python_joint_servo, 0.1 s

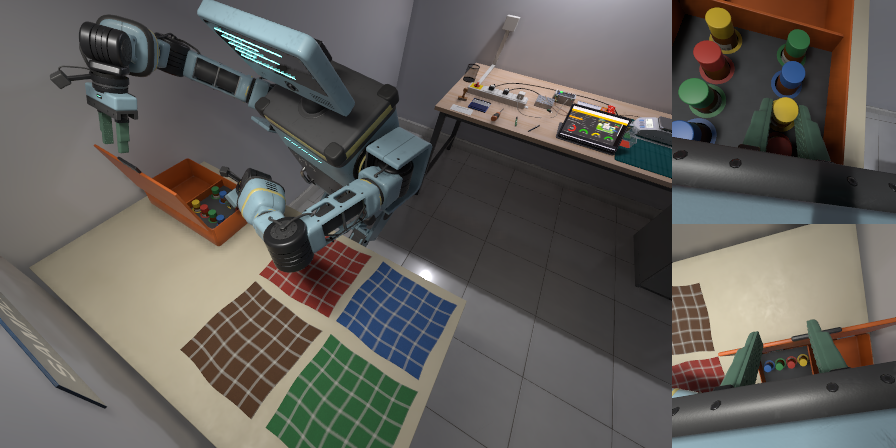R joints 149 40 -89 90 100 -94 38, 564 -210 389, 36 8 -93, 23 -97 1, 50. L joints 114 2 -103 115 -133 48 53, 333 -188 74, 15 -66 -74, -97 -22 1, 26. Torso joints 390. Base. Camera 638 592 831, -49 -45 -74, -72 69 6
right.servo_j([2.603, 0.692, -1.549, 1.562, 1.750, -1.643, 0.667])
right.gripper.move(0.050)
left.servo_j([1.984, 0.039, -1.805, 2.008, -2.318, 0.844, 0.918])
left.gripper.move(0.026)
torso.move(0.390)
base.move(0.000, 0.000, 0.000)

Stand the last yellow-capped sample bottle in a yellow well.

left.servo_j([1.988, 0.036, -1.804, 2.006, -2.309, 0.846, 0.915])
left.gripper.move(0.022)
